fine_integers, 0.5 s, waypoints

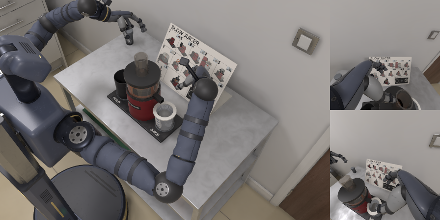R 453 -366 421, 0 65 -76, 100 0 0, 69, tips 15 5 124, 24 89 125, 6 89 125, -10 40 66, -21 39 60. L 534 -57 419, 3 -67 -74, -100 -5 1, 77, tips 15 0 125, 25 -92 127, 7 -92 127, -10 -41 64, -21 -39 59. Base. Camera -186 -764 1245, 47 36 -80, 62 -79 1
45307,-36632,42129,-18134,-18169,-6678,6853,1489,507,12424,2406,8855,12518,628,8865,12537,-973,4000,6623,-2111,3877,5962,53369,-5702,41859,18464,-17503,7019,7673,1494,-48,12540,2487,-9213,12651,673,-9229,12687,-1024,-4124,6406,-2115,-3881,5862,0,0,0

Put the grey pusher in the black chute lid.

45298,-36628,42124,-18138,-18172,-6677,6829,1445,554,12427,2404,8873,12517,708,8895,12535,-977,3996,6612,-2086,3872,5967,62767,7103,31849,20524,-15654,7840,8624,1510,328,12472,2411,-9639,12543,621,-9753,12525,-1023,-4012,6552,-2064,-3875,5888,-1,0,-1
